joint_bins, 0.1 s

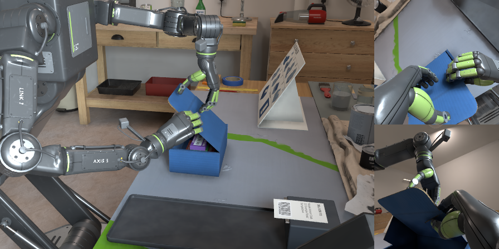R joints 8 39 -44 99 20 28 53, 437 -58 878, 34 91 -25, 66 -4 75, 2, tips 14 42 122, 18 58 125, 4 59 124, -13 58 121, -28 59 109. L joints 80 10 -80 80 80 -98 64, 439 -19 933, -62 5 -78, -78 5 63, 70, tips 15 -5 125, 21 -89 125, 4 -89 126, -13 -90 122, -28 -91 108. Torso joints 412. Base. Camera 567 -1153 1324, -12 92 -38, 99 13 0

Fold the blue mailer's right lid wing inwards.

128 128 128 128 128 128 128 0 128 128 128 128 128 128 128 128 128 128 128 128 128 128 128 126 128 127 128 127 129 128 186 128 128 128 128 128 128 128 128 128 128 128 128 128 128 128 128 128 128 128
